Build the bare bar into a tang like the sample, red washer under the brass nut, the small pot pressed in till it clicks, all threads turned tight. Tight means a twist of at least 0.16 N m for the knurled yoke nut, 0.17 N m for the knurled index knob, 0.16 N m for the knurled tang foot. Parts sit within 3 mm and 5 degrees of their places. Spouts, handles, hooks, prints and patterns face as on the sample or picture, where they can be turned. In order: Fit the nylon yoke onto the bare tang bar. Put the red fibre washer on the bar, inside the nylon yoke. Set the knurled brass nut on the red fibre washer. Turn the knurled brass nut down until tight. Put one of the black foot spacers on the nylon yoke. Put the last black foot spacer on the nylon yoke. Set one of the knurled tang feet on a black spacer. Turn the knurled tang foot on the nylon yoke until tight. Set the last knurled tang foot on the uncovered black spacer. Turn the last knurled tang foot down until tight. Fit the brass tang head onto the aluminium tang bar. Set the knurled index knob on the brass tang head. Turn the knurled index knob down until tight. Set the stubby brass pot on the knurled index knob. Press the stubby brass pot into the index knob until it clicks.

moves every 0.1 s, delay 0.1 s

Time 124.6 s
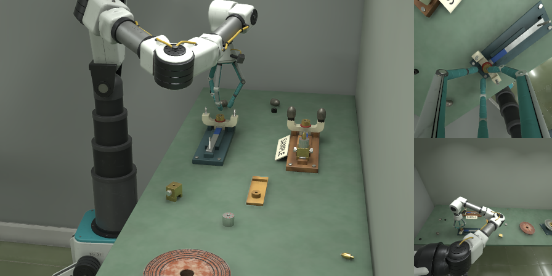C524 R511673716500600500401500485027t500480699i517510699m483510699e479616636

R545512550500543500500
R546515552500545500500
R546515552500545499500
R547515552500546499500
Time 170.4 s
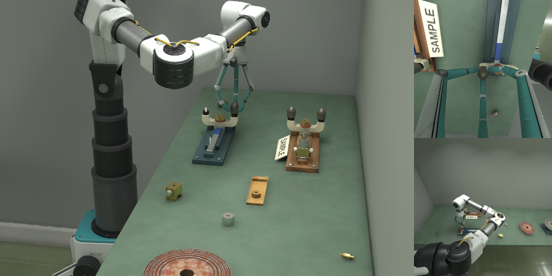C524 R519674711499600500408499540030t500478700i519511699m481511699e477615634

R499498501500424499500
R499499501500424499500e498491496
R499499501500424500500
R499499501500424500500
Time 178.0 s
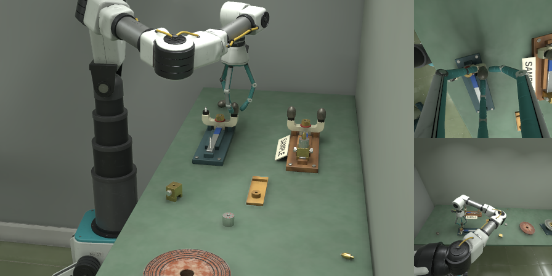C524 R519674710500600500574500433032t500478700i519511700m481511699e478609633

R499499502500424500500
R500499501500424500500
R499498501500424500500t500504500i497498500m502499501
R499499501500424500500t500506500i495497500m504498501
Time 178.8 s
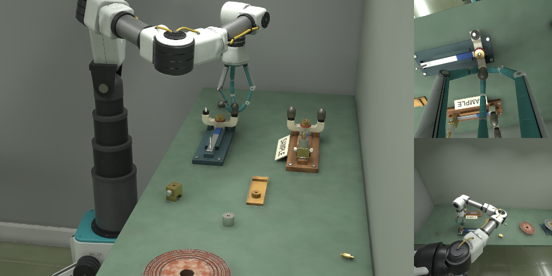C524 R519674711500600501574500568021t500483699i515509699m485509699e478607632

hold
Rt500510497i487491495m513493496
hold
R499498501500512500500t500511497
R499499501500534500500m513493495e498498498
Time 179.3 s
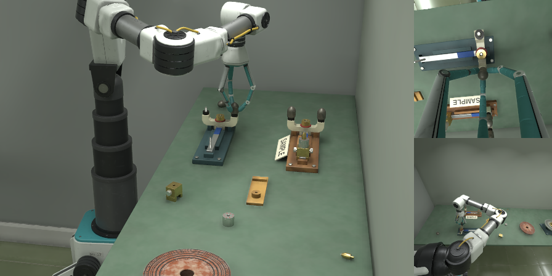C524 R519674711500600501572500570020t500484699i514509699m485508699e478607632

R499499501499556500500
R499499501499569500500
R499499501500574500500t500510497i485493495m511491496
R499499501500575500500
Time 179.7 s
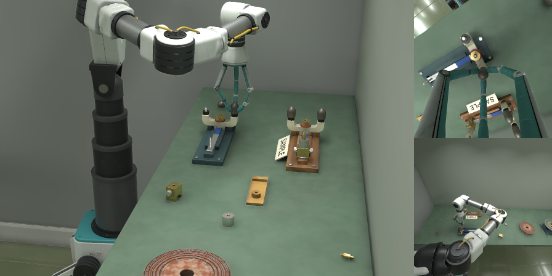C524 R519674711500600500596500529020t500484699i515508699m486509699e478607632

R499499501500576500500
R499499501500576500500
R499499501500576500500
R499499501500576500500
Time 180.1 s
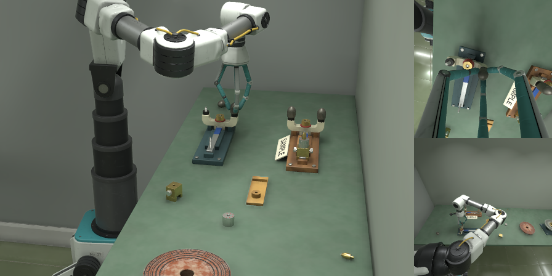C524 R519674711500600500586500449020t500484699i514509699m486509699e478608633

R499499501500576500500
R499499501499576500500t500509497i487493495m510492496e498503499
R499499501499576500500t500510497i486492495m511491496
R499499501500576500500t500509497i487493495m510492496
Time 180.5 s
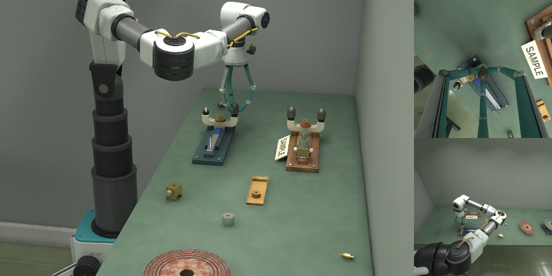C524 R519674711500600500520500402020t500484699i514508699m486509699e477610633

R499499501500576500500t500510497i486493495m511492496
R499499501500576500500t500511497i485492495m512491496
R499499501500576500500t500510497i486493495m511491496
R499499502500576500500t500512496i484492494m513490495
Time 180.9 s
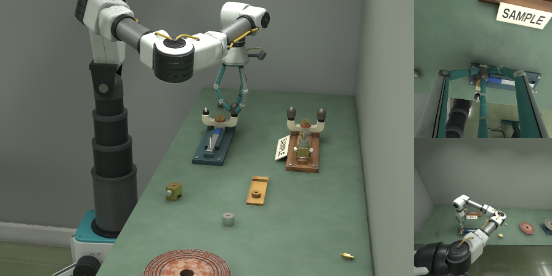C524 R519674711500600500441500419020t500484699i514508699m486509699e477612633

R498499501500576500500t500510497i486493495m511492496e498504500
R498499502500576500500t500509497i487493495
R499499502500576500500t500510497i486493495m511491495
R499499502500576500500t500509497i487493495m510492496
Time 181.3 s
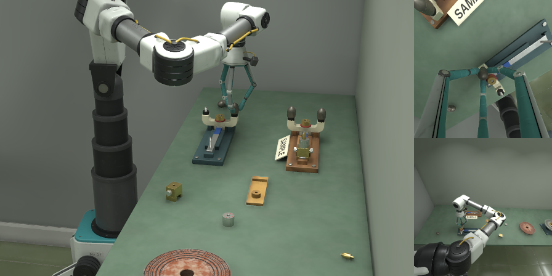C524 R519674710500600500400500500020t500484699i514508699m486509699e477614634

R499499502500576500500t500511496i485492494m512491495
R499499501500576500500t500511497
R499499501500577500500t500513496i483491493m514490494
R499499501500577500500t500515495i480490492m516488493e497505500
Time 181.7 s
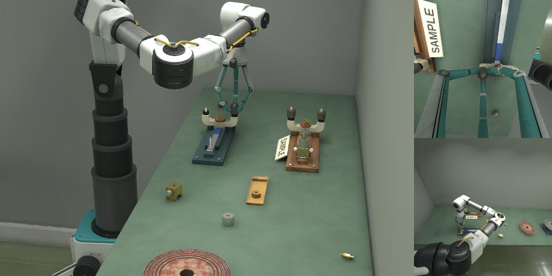C524 R519674711500600500432500574020t500484699i514508699m486508699e477617634

R499499501500576500500t500507498i490495497m508494497
R500499501500576500500t500499500i501500500m501500500
R500499501500551500500i501500500m499501500
R499499501500507500500t500498500i501501500
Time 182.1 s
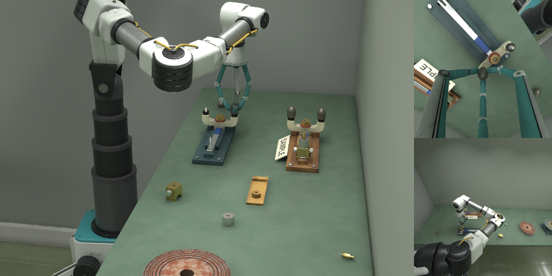C524 R519674711500600500499500600021t500483699i515509699m485509699e476618634

R499499501500465500500t500498500i501501500m498500500
R499499501500439500500t500497500i502502500m497501500
R499499501500428500500t500498500
R499499501500425500500t500498500m498501500
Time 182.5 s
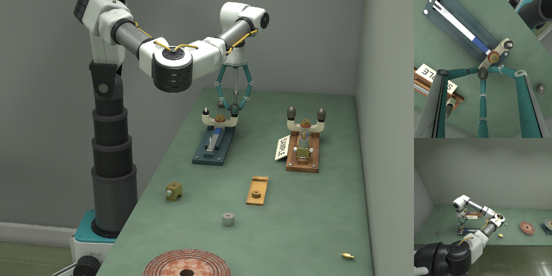C524 R519675711500600500488500599026t500480699i517510699m484510699e476618634

R499499501499424500500i501501500
R499498501499424500500m499500500
R499498501500424500500t500499500e500490497
R499499502500424500500
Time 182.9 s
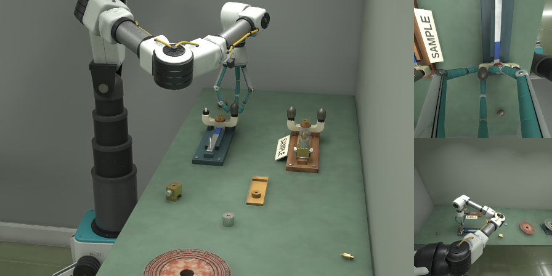C524 R519674711500600500419500558030t500478699i519511699m482511699e477616634

R499499501500424500500
R499499501500424500500
R499498501500424499500
R499499501500424500500
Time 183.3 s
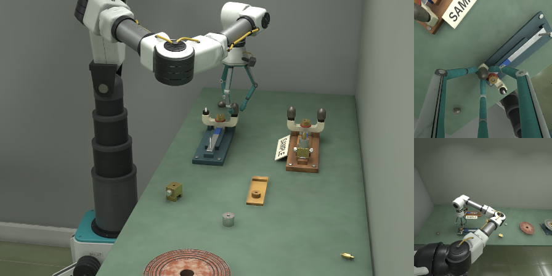C524 R519675711499600500402499479031t500478699i519511699m481511699e478613634

R499499501500424500500
R499499501500424500500
R499499501500424500500
R499499501500424500500
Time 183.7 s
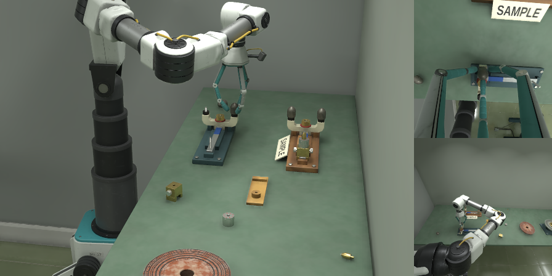C524 R519674711500600500450499413031t500478699i519511699m481511699e478612633

R499499501500424500500e498492496
R499499502500424500500
R499499501500424500500
R499498502500424500500
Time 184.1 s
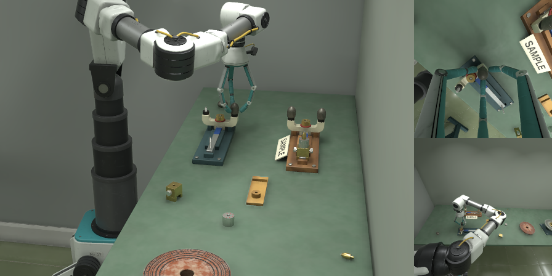C524 R519675710500600500531500405031t500478699i519511699m481511699e478610633

R499498501500424500500
R499499501500424500500
R499499501500424500500
R499499501500425500500
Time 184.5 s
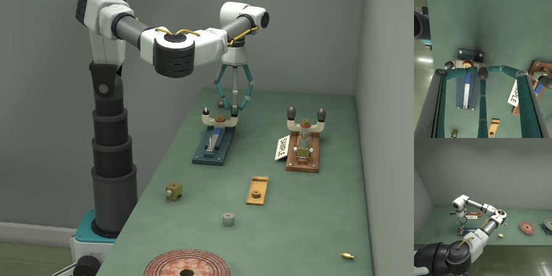C524 R519674711500600500591500459031t500478699i519511699m481511699e478608633

R499499501500425500500t500504500i496497500m504498500
R499499501500424500500e497493496
R499499501500436500500t500504500i496498500m504498500
R499499501500458500500t500499500i499500500m501499500
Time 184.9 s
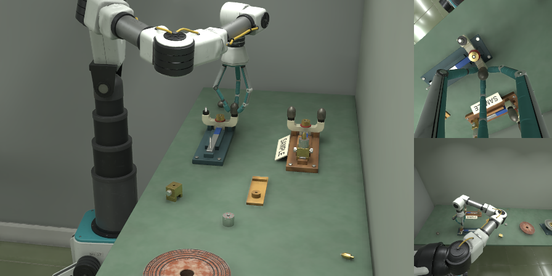C524 R519675711500600500592500539025t500481699i516509699m484509699e478607632

Rt500504499i494496498m506496498
R499499501t500509497i488492495m512493495
Rt500506498i492494497m508496497
Rt500506498i490492496m510495497
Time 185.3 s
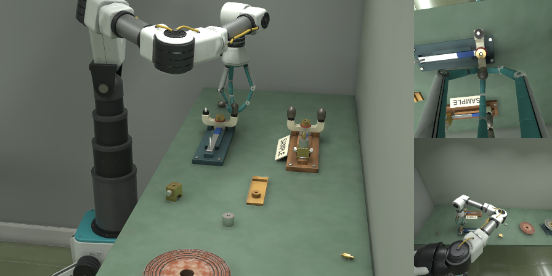C524 R519675711500600501572500570021t500483699i514510699m485508699e478606632

R499498501500504500500t500509497i488491495m513494495
R499498501500521500500
R499498501500541500500
R499499501499556500500m511493496
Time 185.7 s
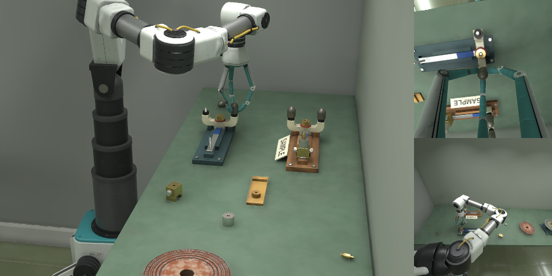C524 R519675711500600501579500562020t500483698i514509699m487508698e478606632

R499499501499563500500
R499499501500566500500i486493495m509492496
R499499501500567500500
R499499501500567500500
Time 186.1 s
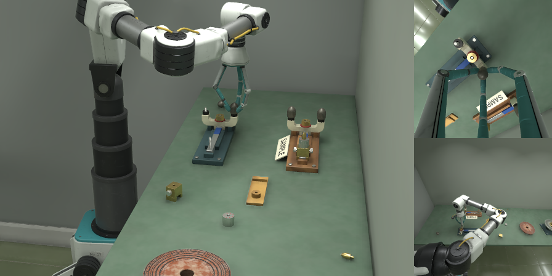C524 R519675711500600500600500498020t500483698i514509699m487508698e478608632

R499498502500567500500
R499498502500568500500e498502499
R499498502500568500500
R499499502500568500500
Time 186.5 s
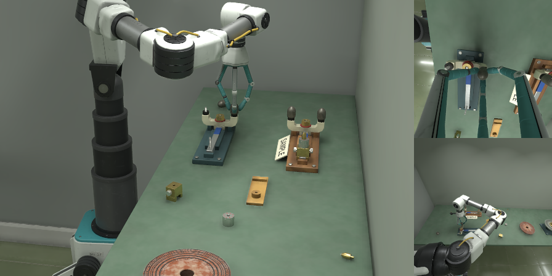C524 R519675710500600500579500438020t500483698i514509699m486508698e478609633

R499499502500567500500
R499499502500567500500
R499498502500567500500m511491496
R499498502499567500500
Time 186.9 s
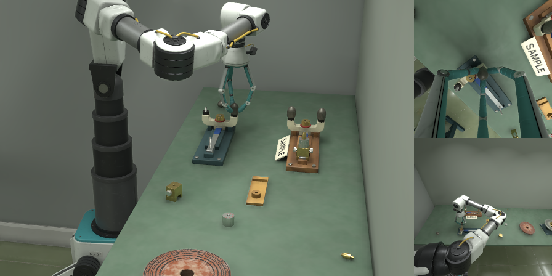C524 R519675711500600500516500401020t500483698i513510699m486508698e477610633

R499498501499566500500t500510497i485491494m513490495
R499498501499558500500t500512496i483490493m515489494
R499498501500548500500t500513496i481488492m517488493
R499498501500540500500t500508498i488492496m511492496e497500498
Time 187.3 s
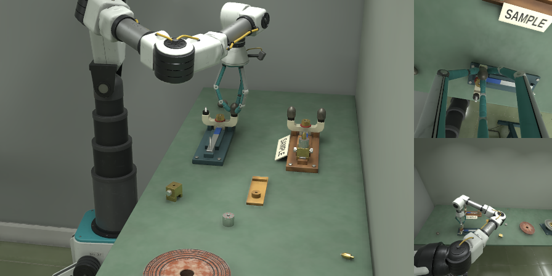C524 R519675711500600500448500415019t500483698i513510699m486508698e478612633

R500498501500536500500
R500499501500535500500
R500499502500535500500
R499498501500535500500
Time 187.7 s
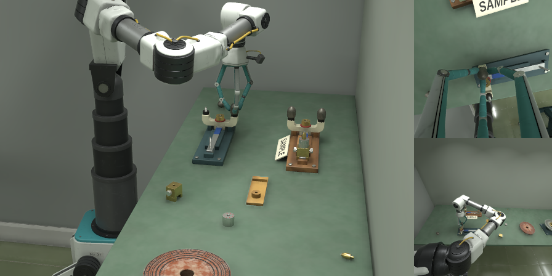C524 R519675711499600500417500444020t500483698i513509699m486508699e477612633

R499498501500535500500
R499498501499535500500i487493495m510491496
R499498501499535500500
R499498501499535500500t500509497
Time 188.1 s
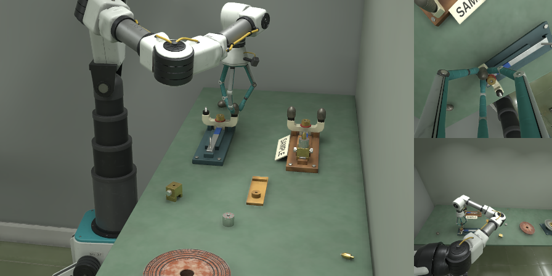C524 R519675711499600500402500480020t500483698i513509699m486508699e477614634

R499498501500535500500
R499498501500534499500
R499498501500534499500
R499498501500535500500i486492495m511490495
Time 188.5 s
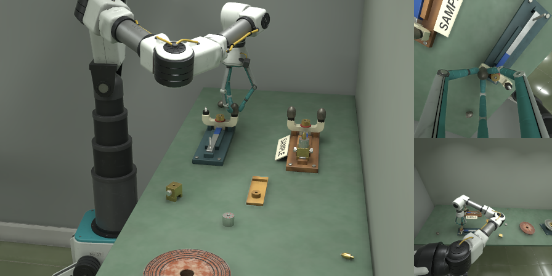C524 R519675711499600500402499518020t500483698i513509699m486508699e477615634

R500498501500535500500t500511496i484492493m513489494
R500499501500535500500t500513496i481492493m514487493
R500499501500535500500t500514496i479492492m514486493e498500498
R499498501500535500500t500513496m513484493
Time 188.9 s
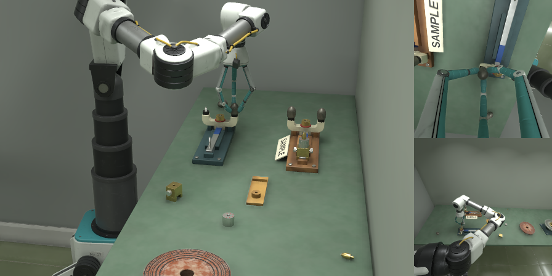C524 R519675711500600500418500557019t500484698i515508699m488509698e477616634

R499498500500534500500i478493492
R499498500500528500500
R499498500500521500500i477495492m511482494
R498498500500516500500
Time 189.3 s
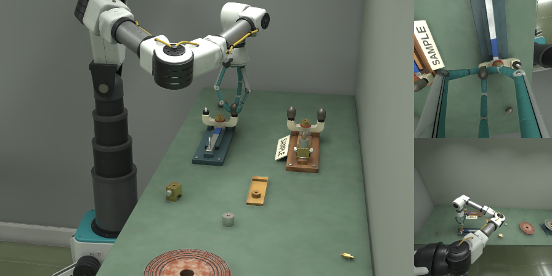C524 R519675711500600501440499580019t500484698i515506699m489510698e477616634

R499499501500496500500i475497491m509480493
hold
Ri475498492m509479493
hold
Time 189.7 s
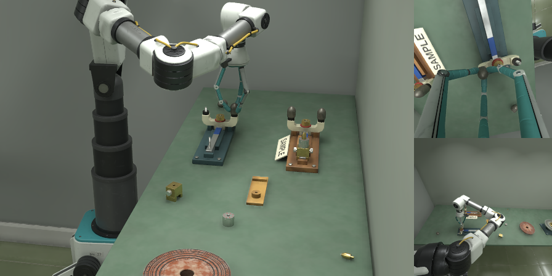C524 R519675711500600501443499582019t500483698i515507699m489509698e477616634

hold
R499498501500508500500t501516495i472496490m513477491
R499498501500514500500t501519493i468494487m516475489
R499498501500514500500t501520493i467494487m517474488
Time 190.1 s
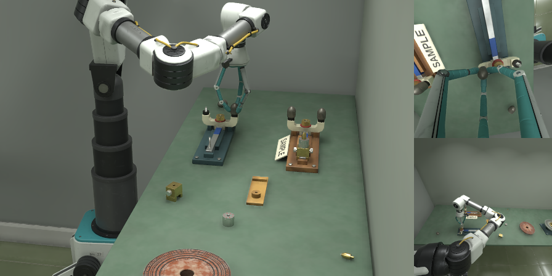C524 R519675711500600501442499581019t500483698i515507699m489509698e477616634

Rt501520493m517473488
Rt501520493m516472488
hold
Rt501520493i466495487
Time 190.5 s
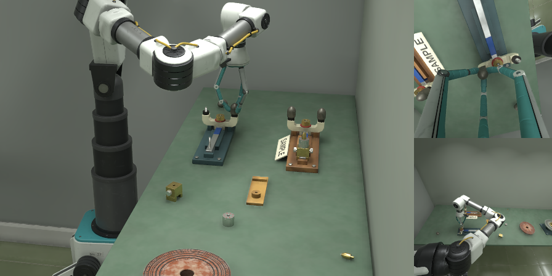C524 R519675711500600501451499587018t500484698i514507699m489509698e477617634

hold
Rt501520493i466496487m515471488
hold
hold
hold
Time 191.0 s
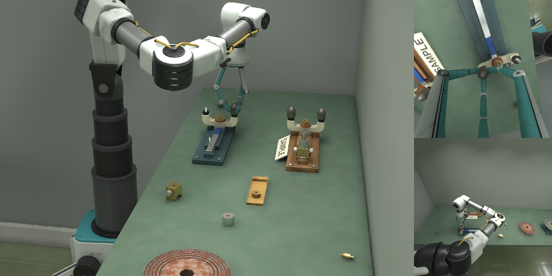C524 R519675711500600501451499587018t500483698i514507699m488509698e477617634

Rt501510497i483496495m510488495
Rt500499500i500500501m500500501
Ri500501500m499500500
Rt500498500i500501499m498500500
Rt500498500i500502499m498500499
Rt500498500i501502500m497500500
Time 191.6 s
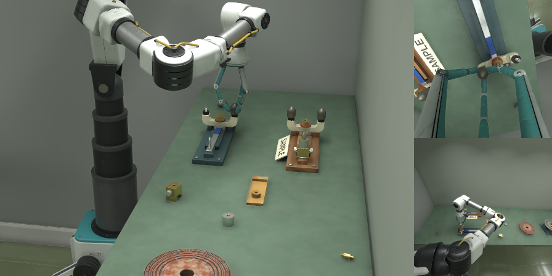C524 R519675711500600501452499588024t500480698i516508699m487511699e477617634

Rt500495500i505504500m492502500
Rt500496501
hold
Rm498500501
hold
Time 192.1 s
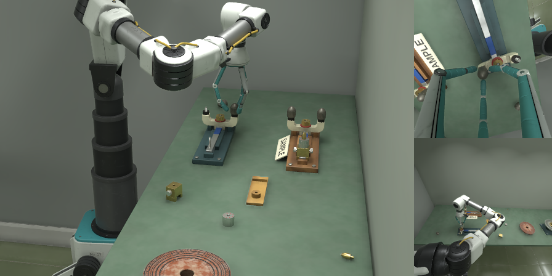C524 R519675711500600501452499588036t500476699i521512699m479513699e477617634

Rt500499500
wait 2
R499493501
R499487501
R499476501
R498468503500496500500t500498500i502502501m498501500e505482499
R498467508500486500500e509480502
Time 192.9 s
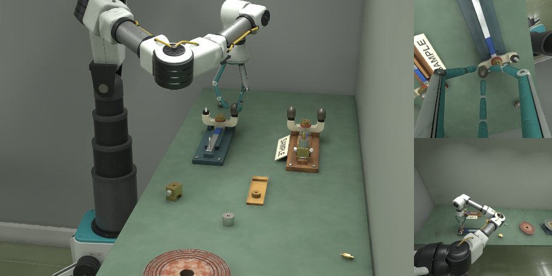C524 R519672711500600501452499588037t500475699i521512699m478513700e477616634

R497473514499473500500e512476504
R496484521500457499500e513478507
R495493527500445499500
R494501529500438499500
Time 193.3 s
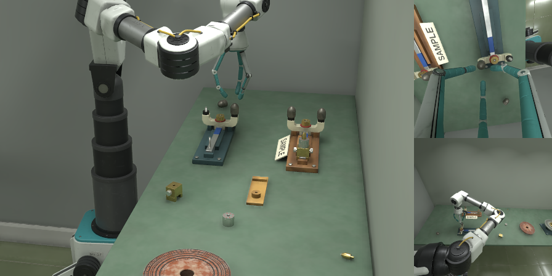C524 R519663714500600501433500574041t500473699i523514700m477514700e481609636

R494505531500435500500
R494508531500434500500
R494509532500433500500
R494509532500433499500
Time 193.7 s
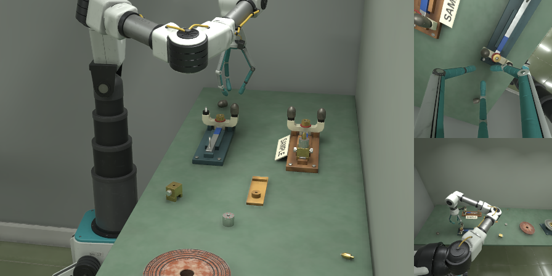C524 R517664723500600501401500514041t500473699i523514700m477514700e487608641

R494509532500433499500
R495509531500433499500
R494510531500433500500
R494509531500433500500e514499519
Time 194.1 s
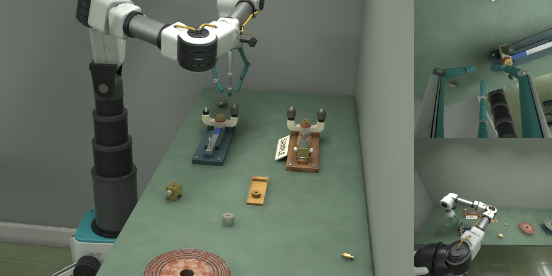C524 R515667733500600500418500443041t500473699i523514700m477514700e493609649

R494509531500433500500
R494509532501432499500
R494510532501432499500
R494510532501433500500
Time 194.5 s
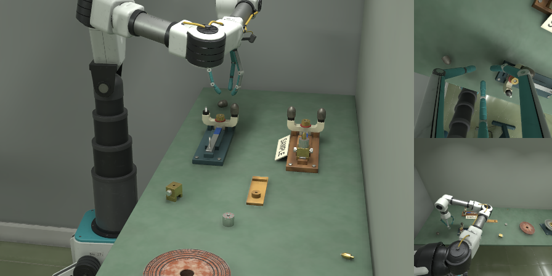C524 R514671742500600500478500403041t500473699i523514700m477514700e498609656

R495509531500433500500
R494509531500433500500
R494509531500433499500
R494509531500433499500
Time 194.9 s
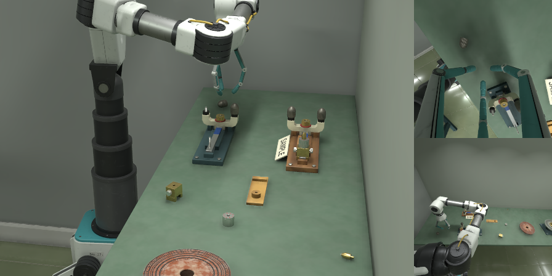C524 R512674752499600500549501413041t500473699i523514700m477514700e502609665

R494509531500433499500
R494509531500432500500
R494510532500433500500
R494510531500433500500
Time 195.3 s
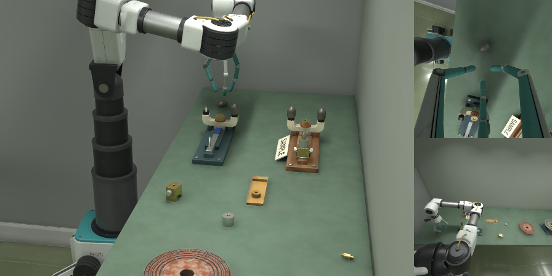C524 R510677762500600500595500469041t500473699i523514700m477514700e506609674

R494510530500436500500
R495512526500444500500
R496513521500456500500
R498513513500472500500
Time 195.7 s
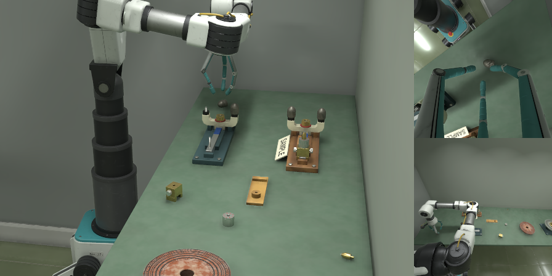C524 R509681771500600500592500538041t500473699i523514700m477514700e509608683

R498511507
R499507503
hold
hold
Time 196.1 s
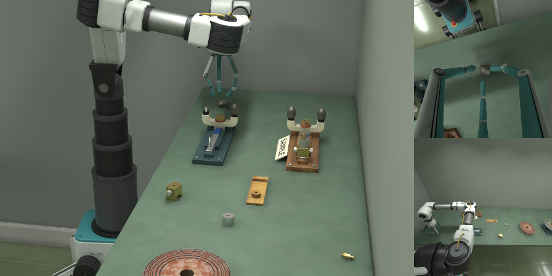C524 R508685774500600500580501559041t500473699i523514700m477514700e509610686

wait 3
R499500501
hold
hold
R499503501
R499506501
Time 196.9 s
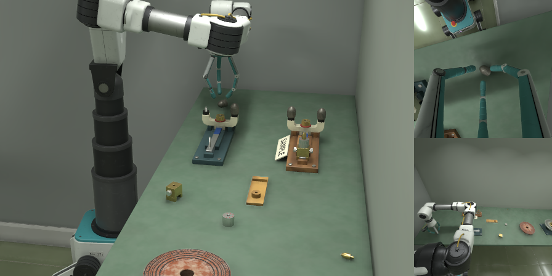C524 R508685774500600500580500559041t500473699i523514700m477514700e509610686

R498511501
R498514501500501499500
R498517501
R499517501
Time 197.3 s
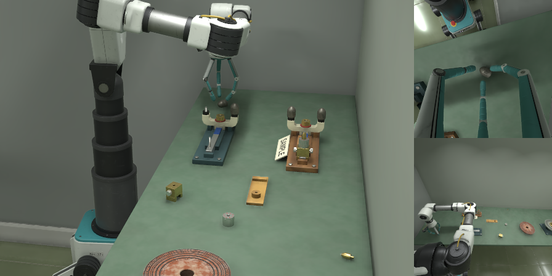C524 R508688774500600500581501559041t500473699i523514700m477514700e509611686

R499514501
R499511501
hold
hold
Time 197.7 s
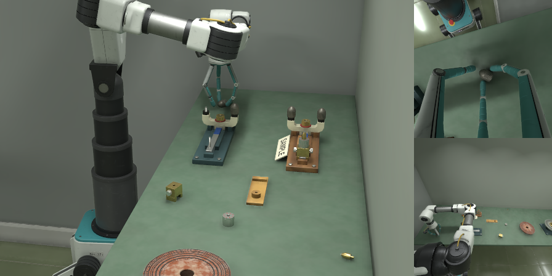C524 R508693774500600500581500559041t500473699i523514700m477514700e508614686

hold
Rt500503500i497498500m503498500
Rt500508500i492495500m508495500
Rt500512500i490494500m510494500
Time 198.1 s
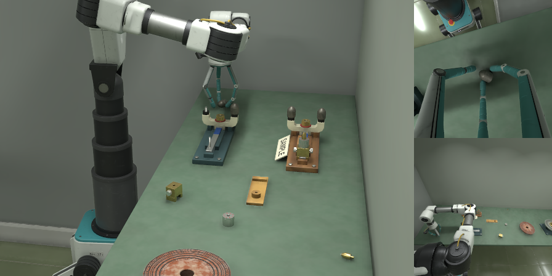C524 R508694774500600500581500559037t500475699i522513700m478513700e508614686

Rt500503499i495497498m505497498
Rt500504498i491495496m509495496
Rt500507497i486493494m514493494
hold
